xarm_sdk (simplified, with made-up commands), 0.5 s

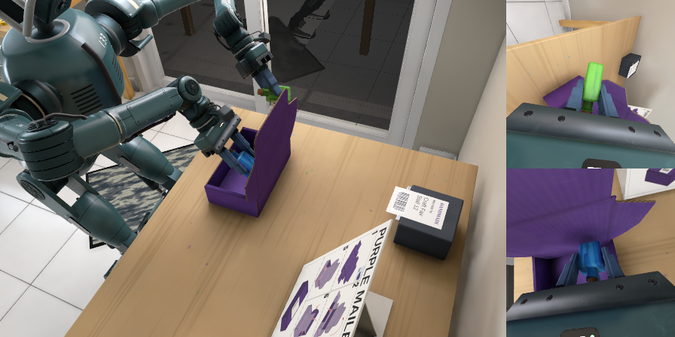R 525 -50 130, 62 -3 -79, -4 -100 1, 42. L 505 191 139, 67 -28 -69, 62 -30 72, 26. Base. Camera 854 -636 852, -31 59 -74, 92 38 -9
right.set_servo_cartesian([525.3, -49.7, 129.8, 179.3, -38.1, -1.6])
right.set_gripper_position(322)
left.set_servo_cartesian([505.1, 191.1, 138.6, 133.8, -1.6, 65.6])
left.set_gripper_position(198)
base.move(0.0, 0.0, 0.0)

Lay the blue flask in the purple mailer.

right.set_servo_cartesian([525.5, -52.9, 53.4, 179.3, -38.4, -2.0])
right.set_gripper_position(294)
left.set_servo_cartesian([505.3, 190.9, 138.5, 133.8, -1.6, 65.6])
left.set_gripper_position(167)
